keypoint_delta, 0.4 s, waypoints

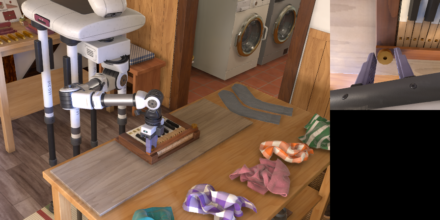R 10 958 1353, 0 100 0, 47 0 88, 35. Base. Camera 1043, 3 50 87, 100 -7 0

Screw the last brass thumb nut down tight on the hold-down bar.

R500500500508500503492500497 B500500500
